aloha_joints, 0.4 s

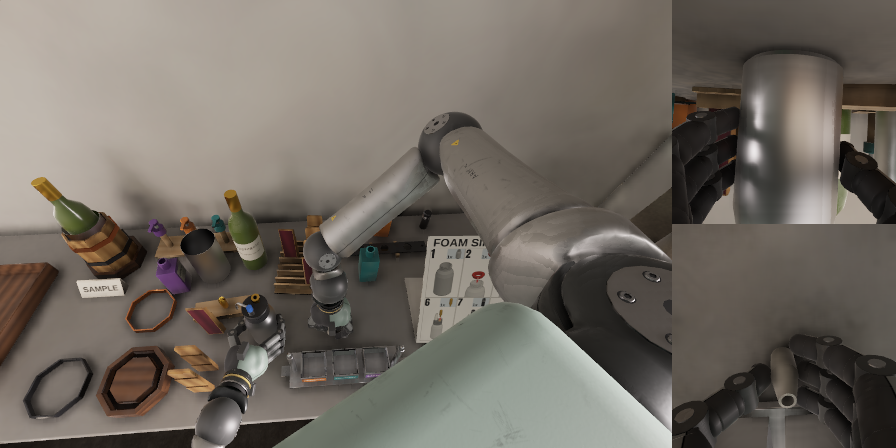R joints 80 32 -126 112 -54 -22 -79, 367 -169 35, 0 -1 -100, -43 -90 1, 17, tips 0 -18 144, 23 13 146, 0 17 147, -23 14 146. L joints 0 31 -61 104 19 -16 -71, 448 -18 66, 73 -56 -40, 61 79 1, 67, tips 0 45 145, 23 -38 146, 0 -39 146, -23 -37 146. Torso joints 842. Base. Head -30 50. Camera 120 -39 785, 56 -32 -77, -50 -87 0
[-0.006, 0.546, -1.064, 1.816, 0.330, -0.279, -1.235, 0.53, 0.000, 0.045, 0.145, 0.023, -0.038, 0.146, 0.000, -0.039, 0.146, -0.023, -0.037, 0.146, 1.403, 0.560, -2.202, 1.958, -0.946, -0.389, -1.381, 0.13, 0.000, -0.018, 0.144, 0.023, 0.013, 0.146, 0.000, 0.017, 0.147, -0.023, 0.014, 0.146, 0.842, 0.000, 0.000, 0.000, -0.524, 0.872]

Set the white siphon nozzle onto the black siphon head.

[-0.007, 0.546, -1.065, 1.814, 0.331, -0.277, -1.236, 0.41, 0.000, 0.014, 0.140, 0.023, -0.021, 0.143, 0.000, -0.022, 0.144, -0.023, -0.022, 0.144, 1.510, 0.539, -2.154, 2.051, -1.046, -0.320, -1.390, 0.01, 0.000, -0.015, 0.143, 0.023, 0.012, 0.146, 0.000, 0.010, 0.145, -0.023, 0.015, 0.145, 0.842, 0.000, 0.000, 0.000, -0.524, 0.872]
